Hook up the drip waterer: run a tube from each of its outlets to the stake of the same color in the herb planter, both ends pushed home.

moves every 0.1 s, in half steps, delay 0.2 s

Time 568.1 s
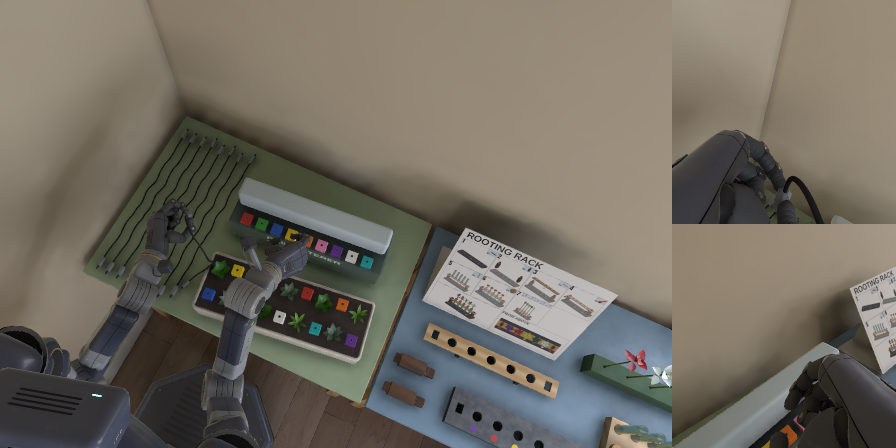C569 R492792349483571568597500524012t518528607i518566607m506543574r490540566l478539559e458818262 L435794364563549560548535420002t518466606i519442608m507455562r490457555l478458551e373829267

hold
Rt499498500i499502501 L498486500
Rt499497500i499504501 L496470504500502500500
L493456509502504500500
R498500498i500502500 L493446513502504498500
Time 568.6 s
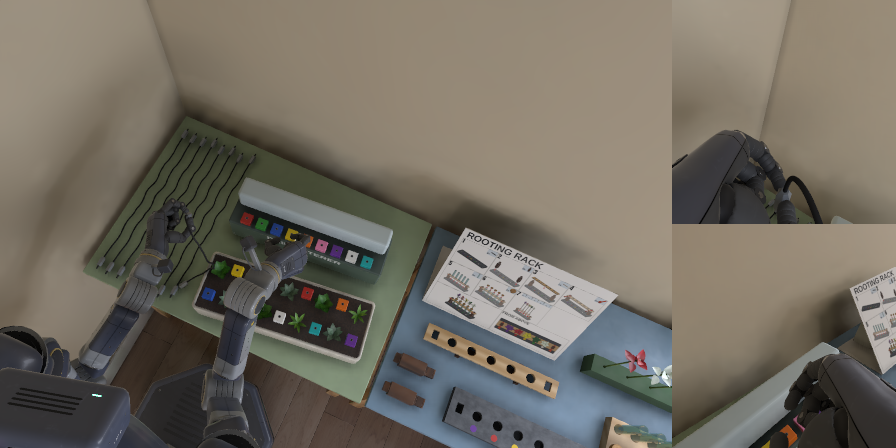C569 R492792349483571568597500524012t518527607i518566607m506543574r490540566l478539559e458818262 L434793364563549559548535420002t518466606i519442608m507455562r490457555l478458551e373829268

R494502499500496500500 L493442513500504498500
R486502503500490500500 L493442511500506500500
R480504504502486500500 L493450509
R475506506502482500500 L493458507502504500500
R469508507502478502500 L495460508
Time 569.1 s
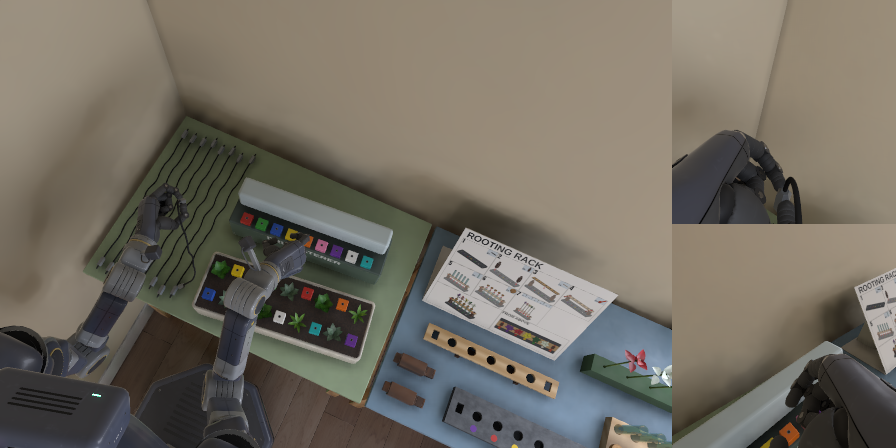C569 R491792350480571568596500528016t517525607i517569608m506543574r490540566l478539559e458818262 L433780368566549557545535418002t518466606i519442608m507455562r490457555l478458551e373827286

R465510509502474502500 L495458508502502500500
R461512513502470502500 L493452511500504498500t501491496i501509496
R457514514502468502500 L491440513500506498500e494464574
R452514516502466502500 L490424519502506500500e494448590
R450514516502466500500 L488412521502506500500e498434596
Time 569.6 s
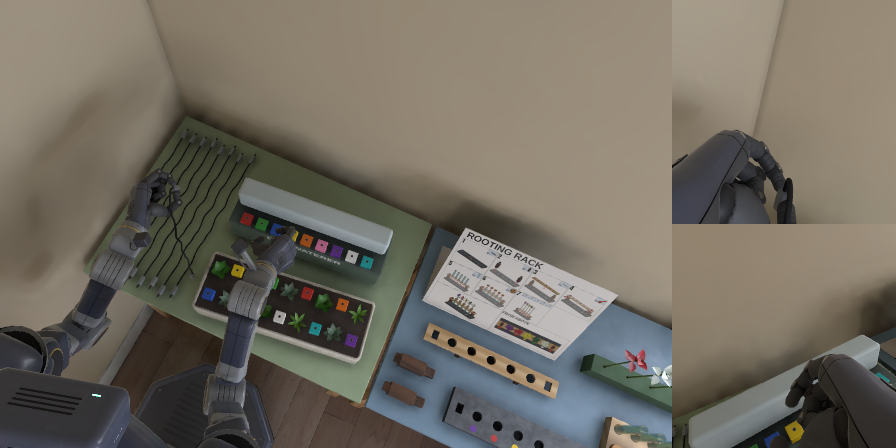C569 R481795353465570563588501548017t517525607i517569608m506543574r490540566l478539559e459820260 L431768371568548555543536417002t518466606i519442608m507455562r490457555l478458551e373822301

R453514514502466500500 L488404523502508498500e498426592
R457512512504468502500 L486402523502508498500e499422580
R461510513502472502500 L488408519502506498500e500426566
R465510511502476502500 L490418517502506498500
R469508509502478502500 L491430515502506500500
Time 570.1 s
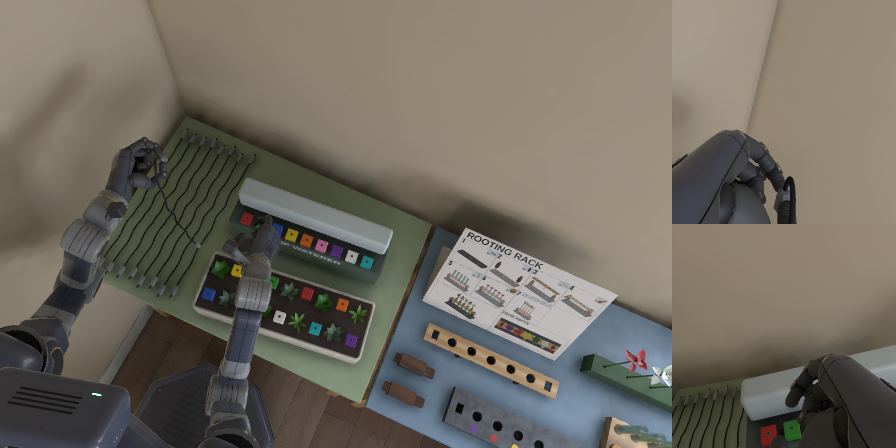C569 R467799357446568550568500573017t517525607i517569608m506543574r490540566l478539559e461820259 L428744377572546551537536415002t518466607i519442608m507455562r490457555l478458551e372803326

R475506508502480500500 L493442511502504500500
R480504504502486500500 L495456508502502498500
R486504503502490502500 L497466506502502498500
R492502499500494500500 L498480502
R498498498500498500500 L500492498
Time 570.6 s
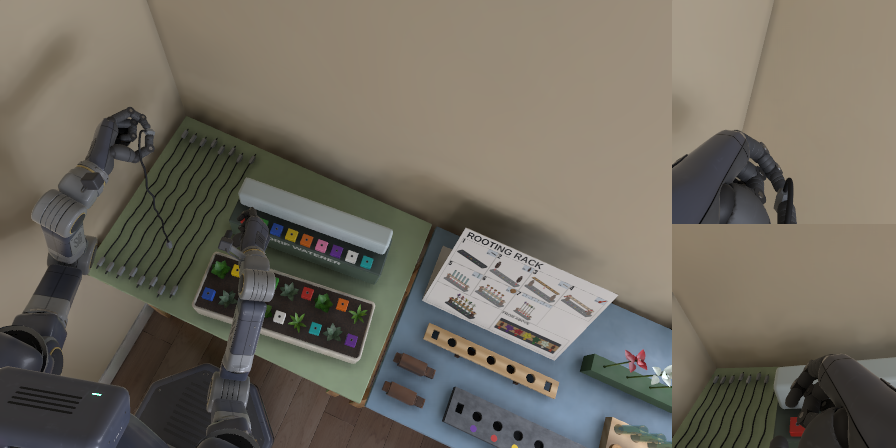C569 R459801360437567539553500585017t517525607i517569608m506543574r490540566l478539559e462820260 L426727382575545548533537413002t518466607i519442608m507455562r490457555l478458551e372788336

hold
hold
hold
hold
hold
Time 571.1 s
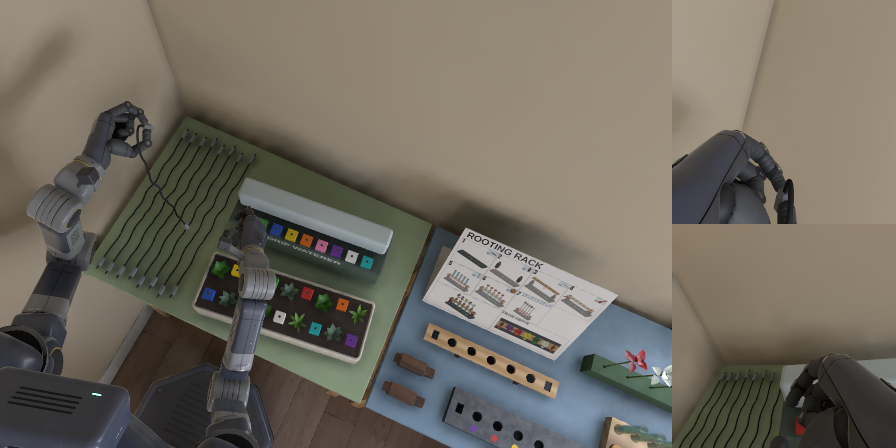C569 R458802360436567537550500586017t517525607i517569608m506543574r490540566l478539559e462820261 L426724382575545548533538413002t518466607i519442608m507455562r490457555l478458551e372787337

hold
hold
hold
hold
hold
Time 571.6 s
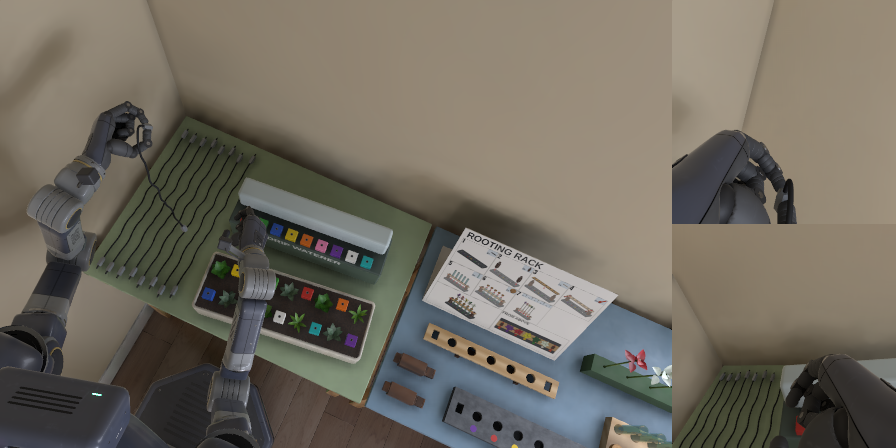C569 R458802360436567537550500586017t517525607i517569608m506543574r490540566l478539559e462820261 L426724382575545548533538414002t518466607i519442608m507455562r490457555l478458551e372787337

hold
hold
hold
hold
hold
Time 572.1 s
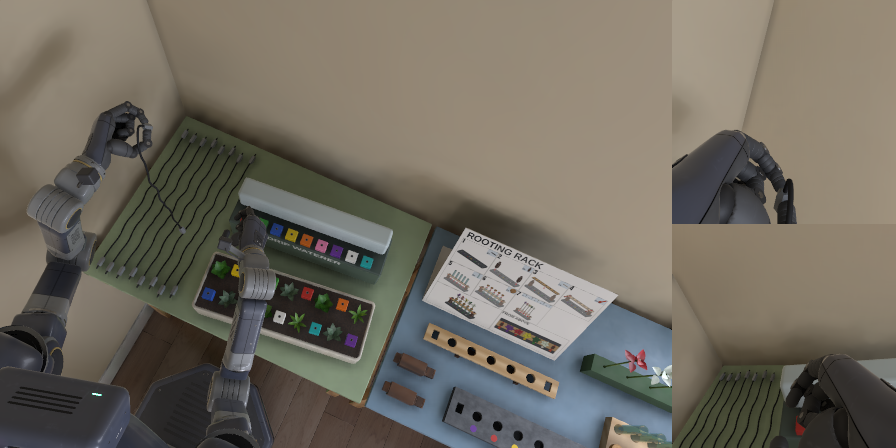C569 R458802360436567537550500586017t517525607i517569608m506543574r490540566l478539559e462820261 L426724382575545548533538414002t518466607i519442608m507455562r490457555l478458551e372787337

hold
hold
hold
hold
hold
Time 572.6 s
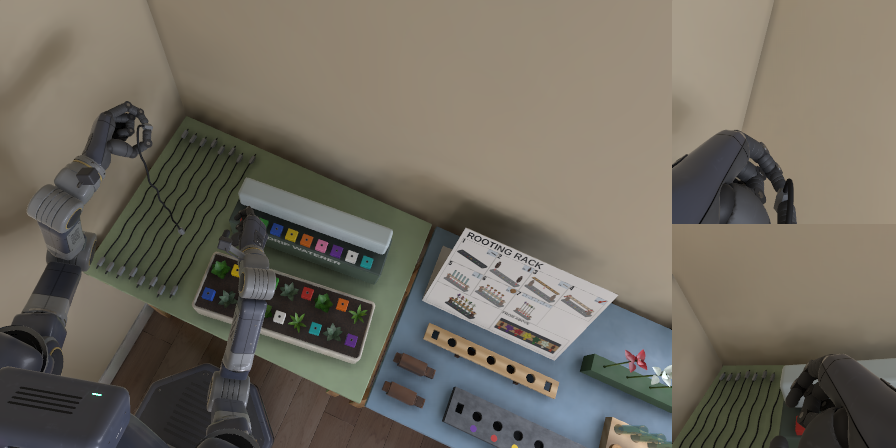C569 R458802360436567537550500586017t517525607i517569608m506543574r490540566l478539559e462820261 L426724382575545548533538414002t518466607i519442608m507455562r490457555l478458551e372787337

hold
hold
hold
hold
hold
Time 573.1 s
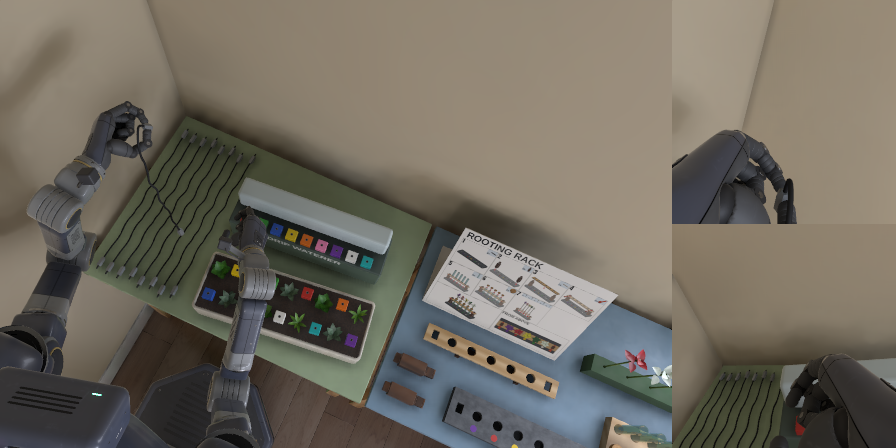C569 R458802360436567537550500586017t517525607i517569608m506543574r490540566l478539559e462820261 L426724382575545548533538414002t518466607i519442608m507455562r490457555l478458551e372787337

hold
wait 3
R488508495
R474518494
R463528491 L501498494
R455534488500500498500
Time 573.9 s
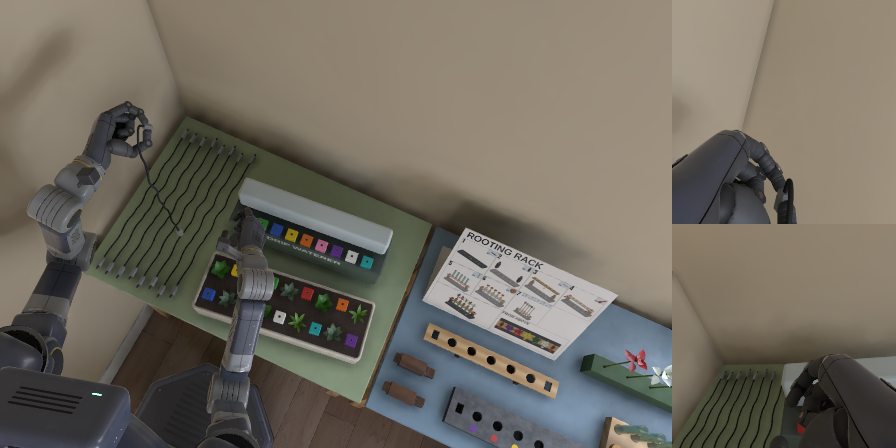C569 R456803360436567537550500586017t517525607i517569608m506543574r490540566l478539559e461820260 L426724382575545548533538414002t518466607i519442608m507455562r490457555l478458551e372787337

R447540487
R441542487
R441544487498500500500
R445540489
R451532492
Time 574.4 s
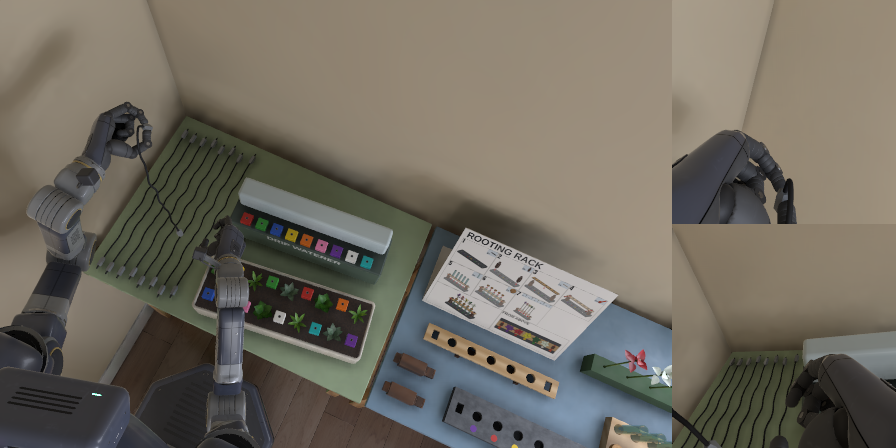C569 R442814357436568537550500586017t517525607i517569608m506543574r490540566l478539559e460824251 L426724382575545548533538414002t518466607i519442608m507455562r490457555l478458551e372787337

R456524496
R464514503500500498500
R473506508
R486500505
R496498500
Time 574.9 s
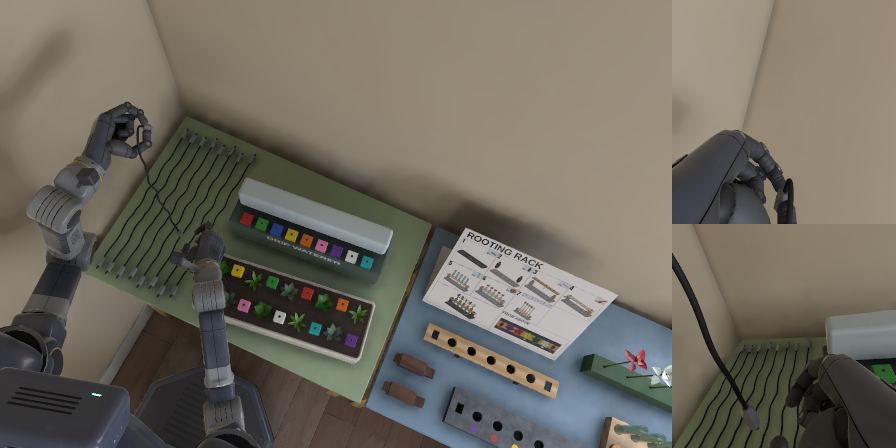C569 R430821357437568537550500586017t517525607i517569608m506543574r490540566l478539559e460825247 L426724382575545548533538414002t518466607i519442608m507455562r490457555l478458551e372787337

hold
L502498496
R500498498
R490498505
R477498510
R471498510502500502500
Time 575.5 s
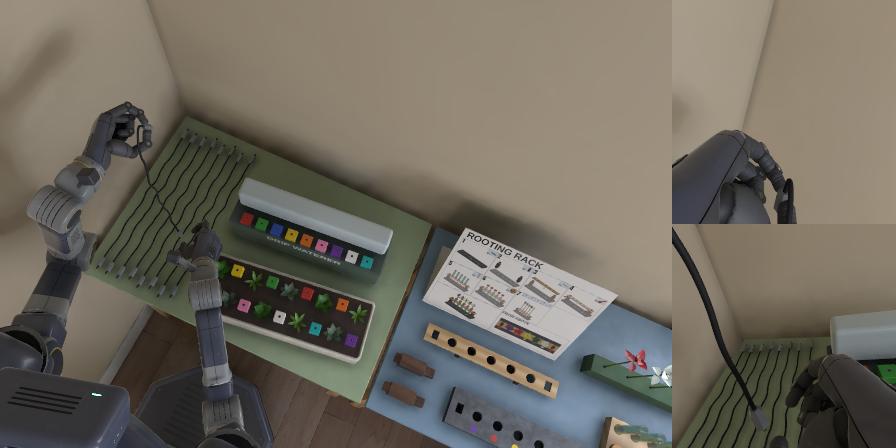C569 R428821358437568537551500586017t517525607i517569608m506543574r490540566l478539559e458824248 L426724382575545548533538414002t518466607i519442608m507455562r490457555l478458551e372787337

R473496510
R486498505
hold
hold
hold
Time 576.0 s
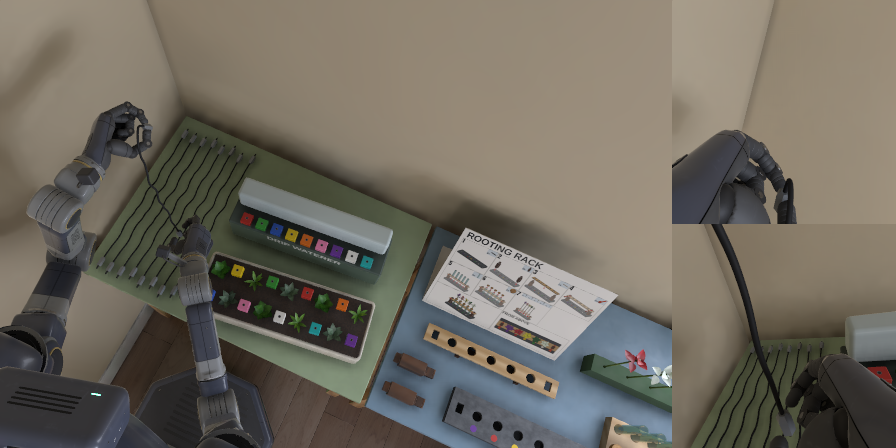C569 R422821361436568537550500586017t517525607i517569608m506543574r490540566l478539559e456823250 L426725382575545548533538414002t518466607i519442608m507455562r490457555l478458551e372787337

hold
R500500498500500498500t501505500i501495500
R500502498
Ri500495500
Ri500495500
Rt500501500i500495500
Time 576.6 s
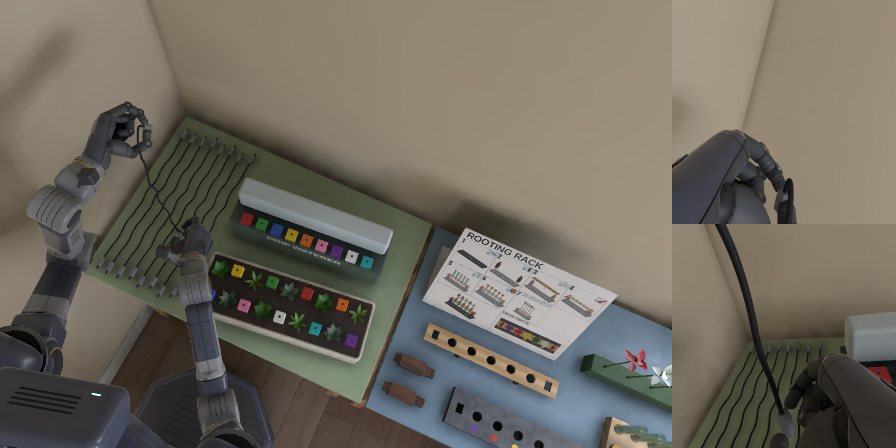C569 R422821361437568537550500586011t517528607i518566608m506543574r490540566l478539559e456823250 L426724382575545548533538414002t518466607i519442608m507455562r490457555l478458551e372787337

Rt500501500i501495500
Rt500503500i501495500
Rt500504500i501495500
Rt500504500i501495500
Rt500502498i500497498r500500499
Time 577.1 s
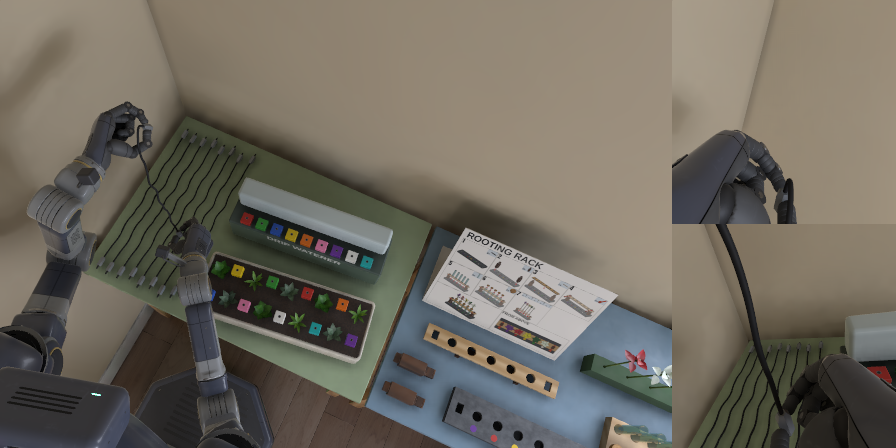C569 R422821361437568537550500586004t518532607i519558608m506543574r490540566l478539559e456823250 L426724382575545548533538414002t518466607i519442608m507455562r490457555l478458551e372787337

Rt501508495i501492494m500500498r500500497l501500498
Rt502514491i503487490m500500497
Rt502516491i503485490m500500497r500500497l501501497
Rt501517490i503484490m500500497r500500497
Rm500500497r500500497l501500498
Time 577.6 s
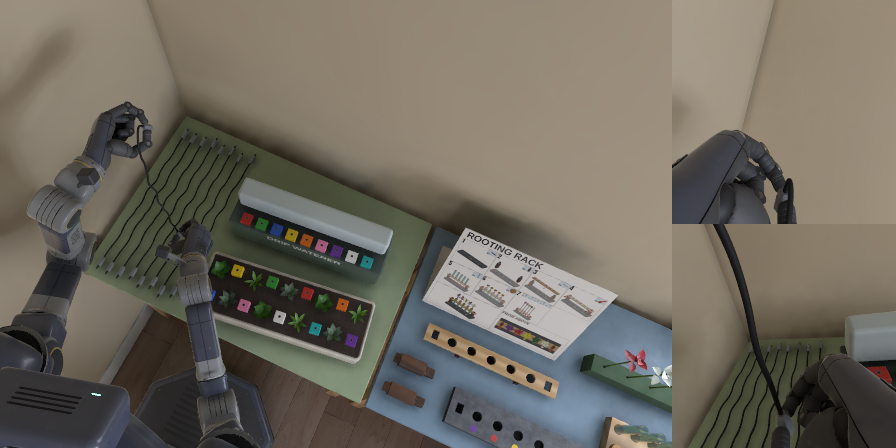C569 R422821361437568537550500586002t518533607i518557608m506543573r490540564l479539558e456823250 L426725382575545548533538414002t518466607i519442608m507455562r490457555l478458551e372787337

Ri503484490m500500497r500500497l500500498
Rm500500497r500500497l500500498
R504494498498502500500t501518489i503483489m500500497l500500498 L498504496
R510478499496506500500m500500497r500501497l500501498 L492520495496500500500
R516462499494512499500 L486538495494498499500
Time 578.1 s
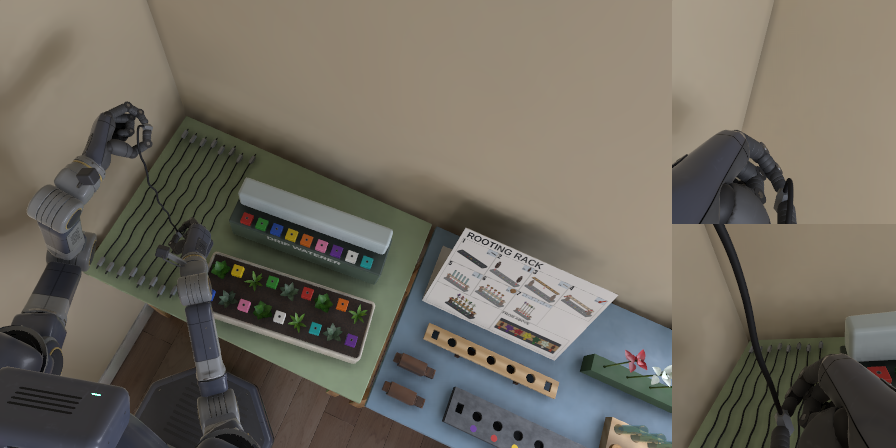C569 R422821361437568537550500586002t519533607i519557608m506544568r490540560l479540554e456823250 L426725382575545548533538414002t518466607i519442608m507455562r490457555l478458551e372787337

R522448500492518497500m500500497l500501498 L480552496492498501500e482542474
R528438500490524497500 L476564496492498501500e477550466
R534434501490528497500t501519488m500501498r500501499l500501499 L470576495490498501500
R540434501492532497500 L468586495488496501500
R542440500492534497500 L466592495486496499500
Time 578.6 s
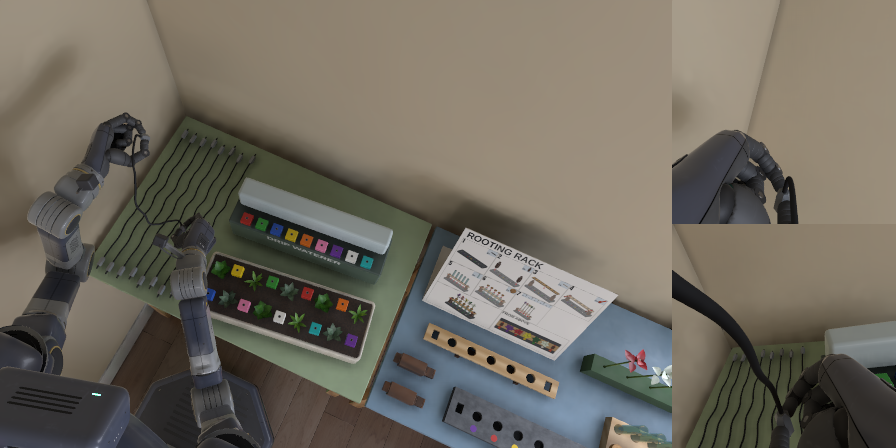C569 R427811362443571541562504578002t519533607i518557608m506544564r490541557l478541552e452819256 L421736382575547547534533412002t518466607i519442608m507455562r490457555l478458551e369796331

R544452498494536497500m500501500r499501499e471470530 L464596495486496499500
R546466498496536498500 L462596495486496501500
R547480496500536496500 L462596495486496501500
R547494496502538496500 L464598495486496501500
R545508494504538498500 L466596495486496501500t501490495i502510495
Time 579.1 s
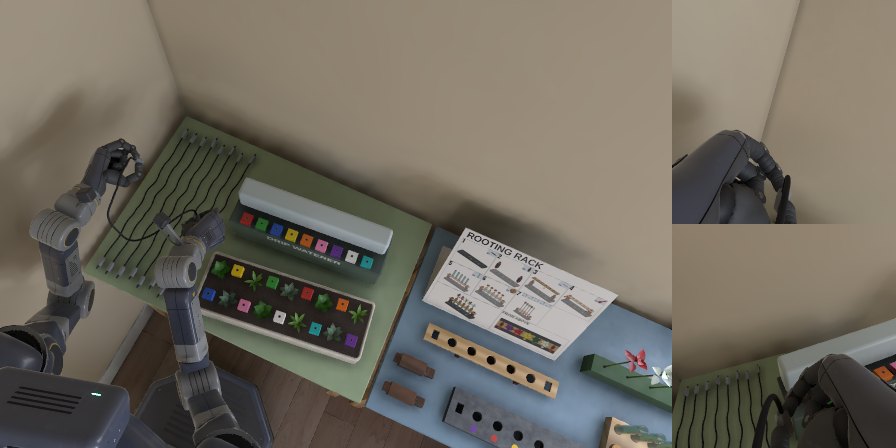C569 R439797363460575552584507554003t519533607i518557608m506545563r490542556l478542551e445812265 L411762381573553543538521410002t518466607i519442608m507455562r490457555l478458551e366814312

R543520492506536497500 L464596495486496501500t501488494i502511494
R543530490508536497500 L464594495486496501500t501491495i501509495
R543536488510536497500 L466588495488496501500t501490495
R541542485510534497500 L470580495490496501500i501510494
R539546485512534497500 L474570498490496499500i502509495
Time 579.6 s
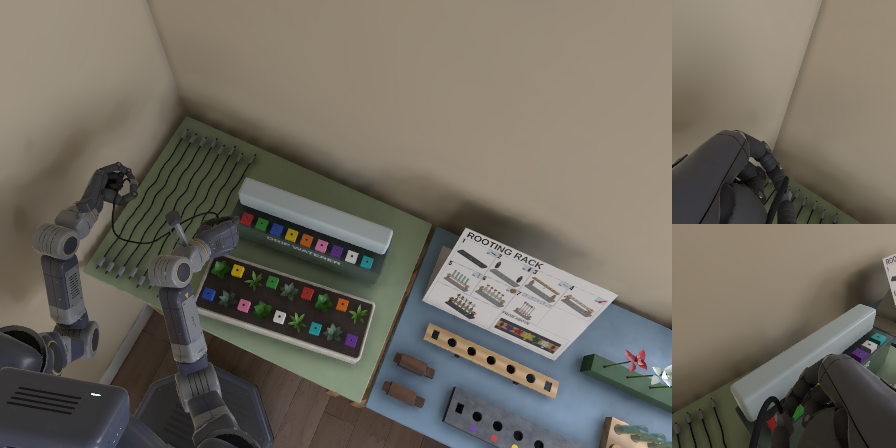C569 R452800362483573566597503522003t519533607i518557608m506545563r490542556l478542551e445813263 L401789380572558538541509409002t518466606i519442608m507455562r490457555l478458551e368825290

R535552493512530497500 L478558498490498499500
R523564510508520499500 L482548496492498501500
R514568525504510498500 L486534497
R508562529 L494516497
R504552524
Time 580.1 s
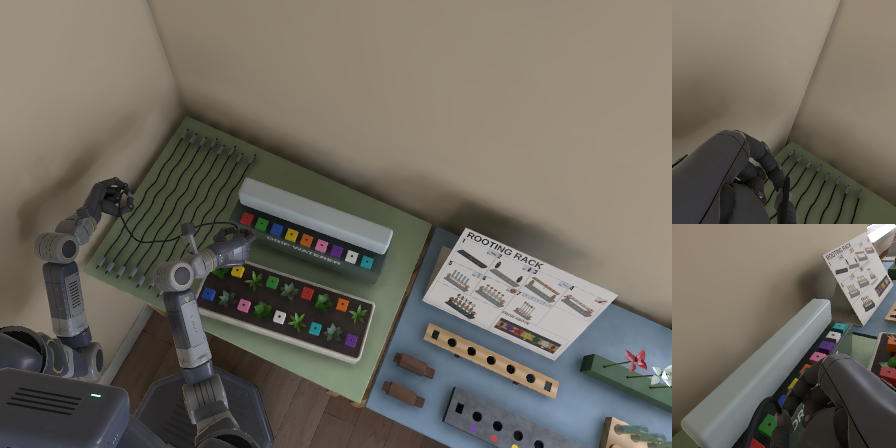C569 R462814362504566575600500495003t518533607i518557608m506545563r490542556l478542551e449818258 L394808380571561535543501410002t518466607i520442608m507455562r490457555l478458551e372828278

R502540518 L502496496500500500500
R503526512
R502512504
L500498498
R500498498
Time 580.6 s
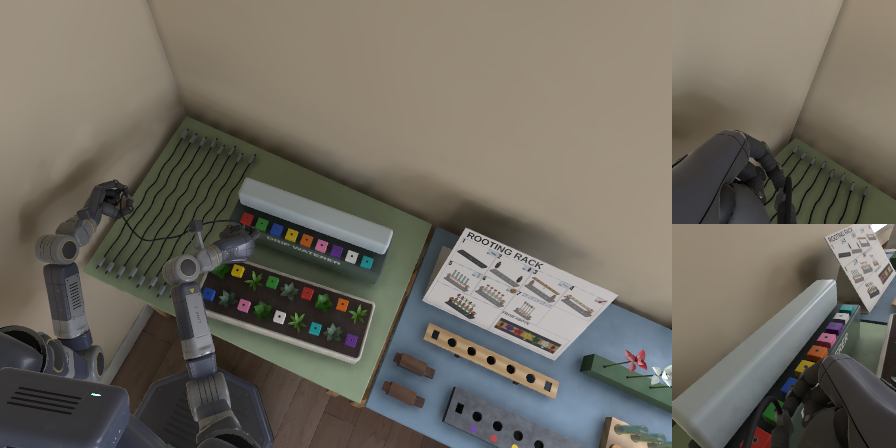C569 R464827368506566575600499493003t518533607i518557608m506545563r490542556l478542551e451818259 L393810380571562535544500410002t518466607i520442608m507455562r490457555l478458551e372828277

hold
hold
R503502510
R504506522
R505510533
R505512537502498500500
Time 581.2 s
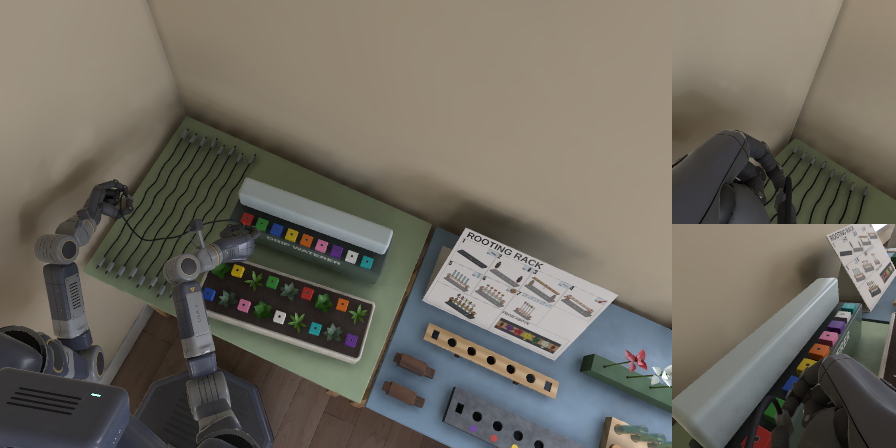C569 R464828370506566575600499493003t518533607i518557608m506545563r490542556l478542551e451817260 L393810380571562535544500410002t518466607i520442608m507455562r490457555l478458551e372828277

R503514534
R504518526
R502516518
R503512510
R502512504
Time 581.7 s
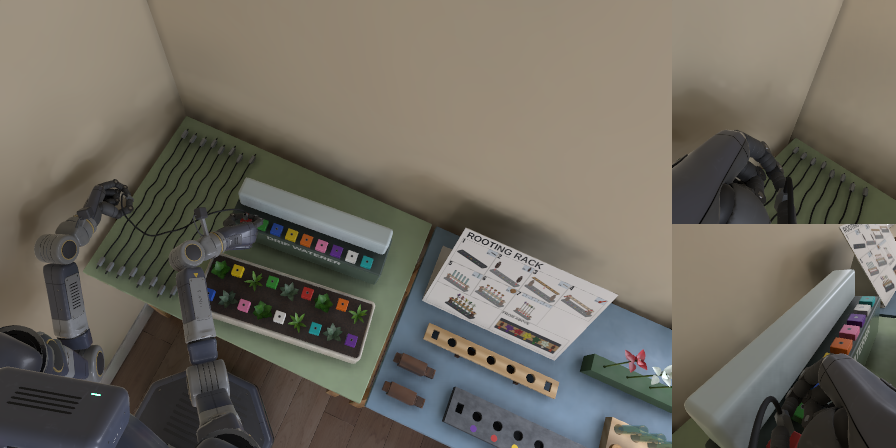C569 R465832379505566575600499494003t518533607i518557608m506545563r490542556l478542551e450813267 L393810380571562535544500410002t518466607i520442608m507455562r490457555l478458551e372828277

R500512500
R500508498
R500506496
hold
hold
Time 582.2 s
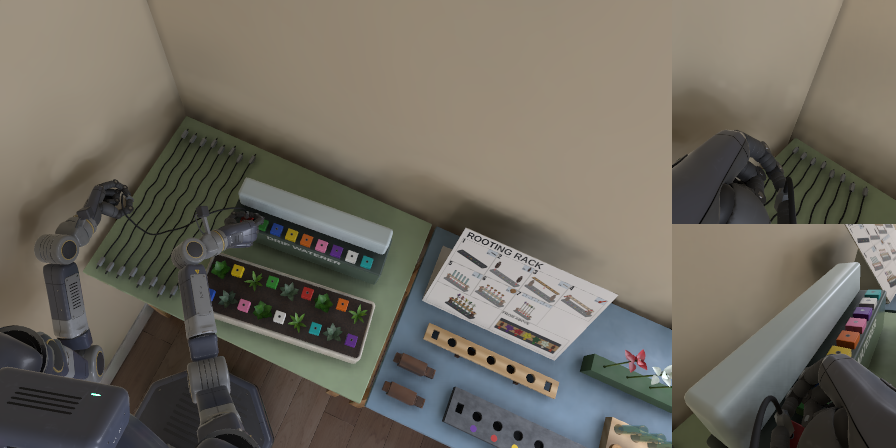C569 R465835381505565576600499494003t519533607i518557608m506545563r490542556l478542551e451812268 L393810380571562535544500410002t518466607i520442608m507455562r490457555l478458551e372828277

hold
R502506498t500520486i504481487r500501500
R502510496t500521485i504480486
R502512496504494494500i505479486
R502514496509490491500t500522485
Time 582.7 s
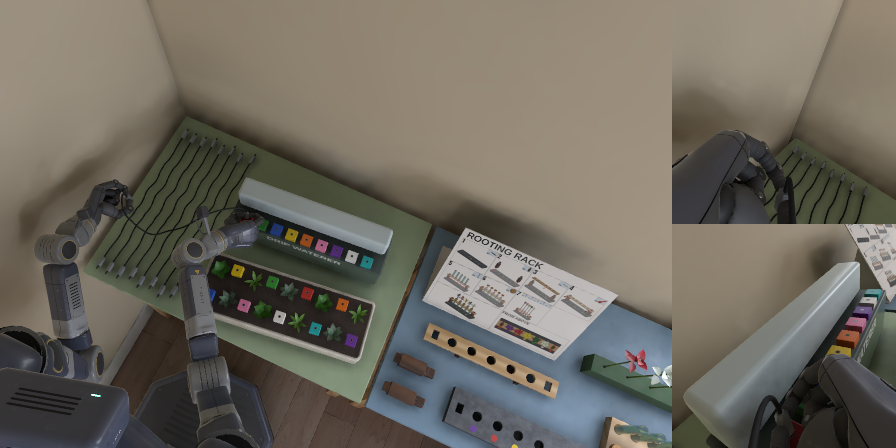C569 R465836381505565576600499494003t519533607i518557608m506545563r490543556l478542551e451812268 L393810380571562535544500410002t518466607i520442608m507455562r490457555l478458551e372828277

R504514498494498497500
R504512498482508504500
R502510496495514508500
R503512494513512507500
R503510494501504508500
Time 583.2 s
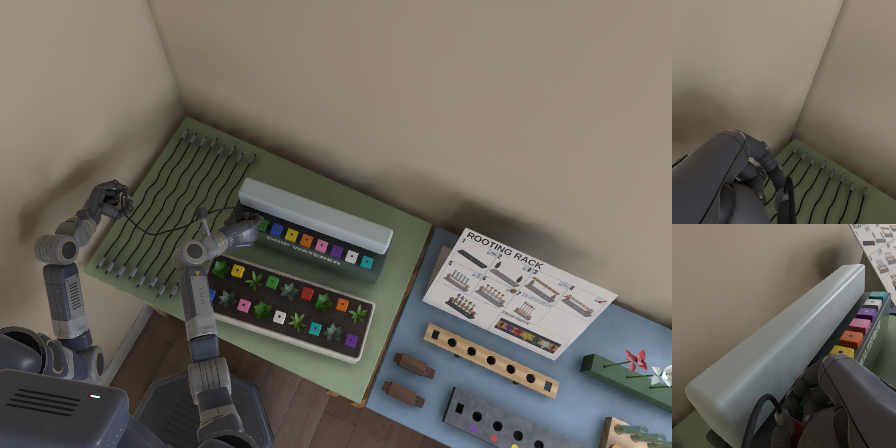C569 R465836381505567574600497496002t518534607i518557609m506545563r490543556l478542551e451812269 L393810380571562535544500410002t518466607i520442608m507455562r490457555l478458551e372828277

R504510496483494509500
R502508498490492501500t502521486i505478484
R503508494503496492500
R503508494507500493500
hold
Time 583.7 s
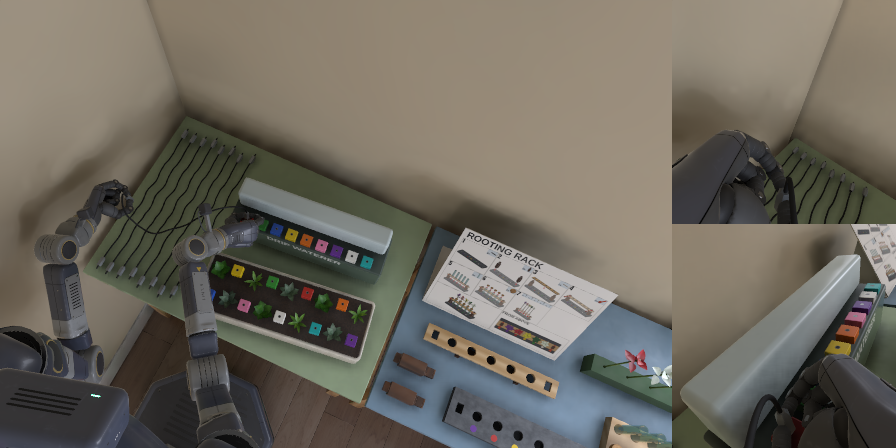C569 R465837382503568574600502494002t517534607i518557609m506545563r490543556l478542551e451812269 L393810380571562535544500410002t518466607i520442608m507455562r490457555l478458551e372828277

R502508496
hold
hold
R502510496502496498500
R503512494509492493500
R503512494501496494500
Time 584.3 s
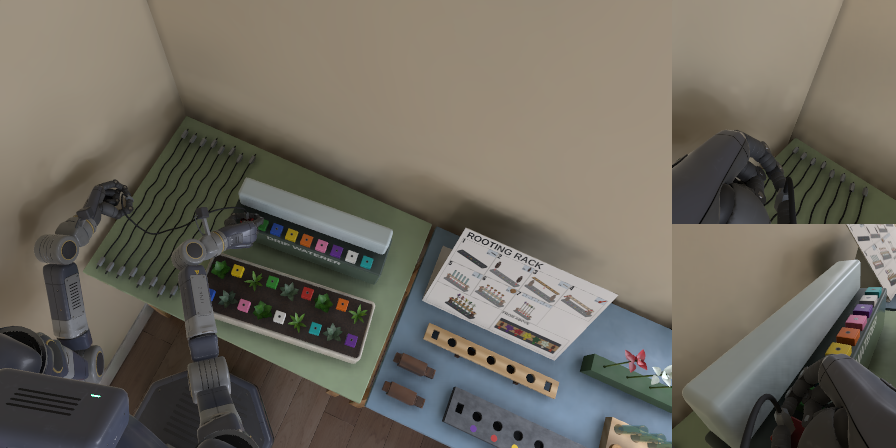C569 R465837381505565576600499494002t518534607i519557609m506545563r490543556l478542551e451813268 L393810380571562535544500410002t518466607i520442608m507455562r490457555l478458551e372828277

R504510496482504502500
R504510496487512507500
R504512494509514507500
R505512492509508507500
R506510495489496509500e492496501
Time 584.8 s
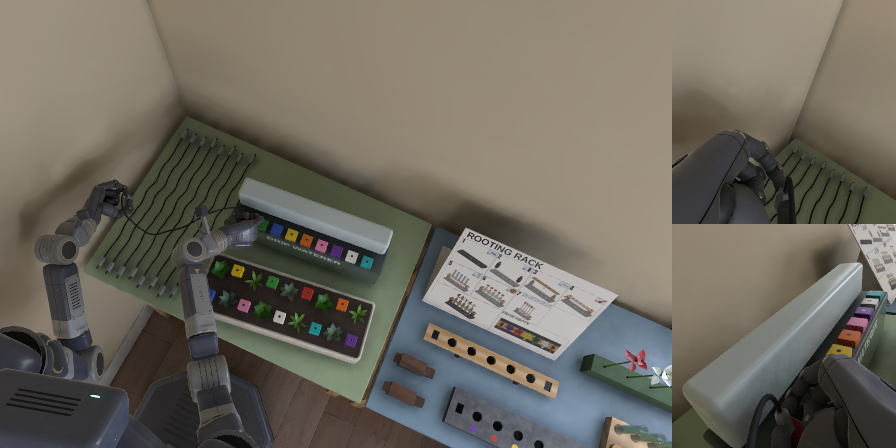C569 R465837381506567574600498494002t518534607i519557609m506545563r490543556l478542551e451812269 L393810380571562535544500410002t518466607i520442608m507455562r490457555l478458551e372828277

R504510496484492505500
R502510496498496496500
R501510494507498493500
hold
hold
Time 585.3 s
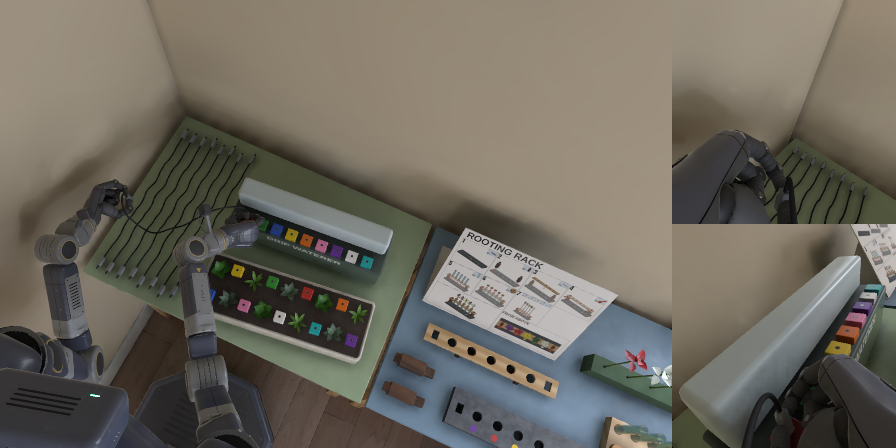C569 R465837381504567574600501494002t518534607i519557609m506545563r490543556l478542551e450812268 L393810380571562535544500410002t518466607i520442608m507455562r490457555l478458551e372828277

Rt500519488i504480485
R502506496t500509495i502490494
R502504496t500499500i500500501 Lt502491496
R502500496t500498500i499502500
R502488496t500497500i499503500
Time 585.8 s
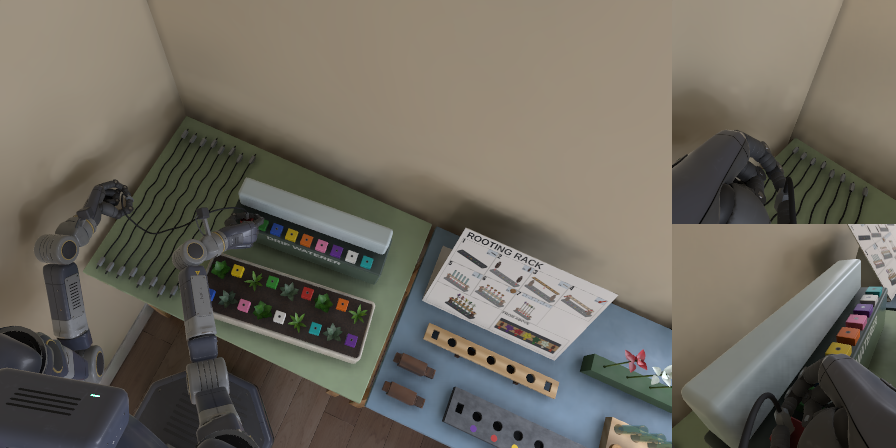C569 R465837381505565576600499495002t519534607i519557609m506545563r490543556l478542551e450813268 L393810380571562535544500410002t518466607i520442608m507455562r490457555l478458551e372828277

R504476498t500496501i500504500
R504468498t500496500i500504500
R502468498t500498500i500504500m500499502r500499501l500499501
R500480498t499501499i499502499m500499505r500500503l500500503
R500492498m500498507r500498505l501498505
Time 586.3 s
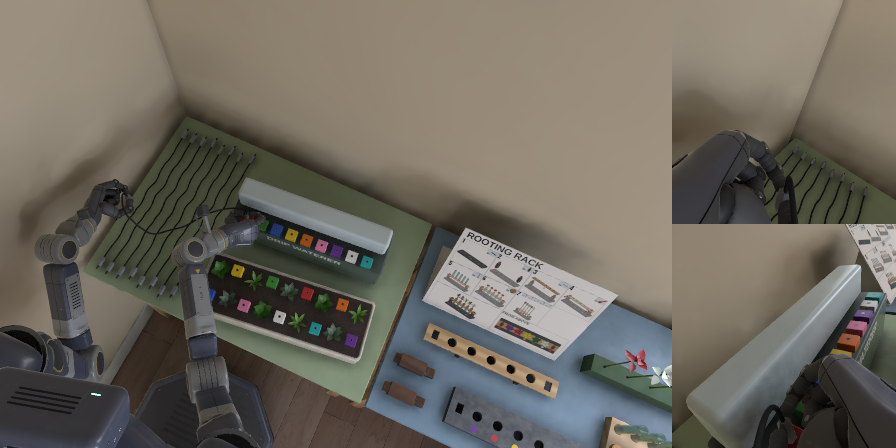C569 R465833381505566575600499495009t519529607i519561609m506545563r490543556l478542551e450812268 L393810380571562535544500410002t519466607i520442608m507455562r490457555l478458551e372828277

Rt499502500m500499507l500499503
Rm500500506r500497504l501497504
Rt500504500i501495500m500500505r500499505l501499504
Rt500505500
Ri501494500
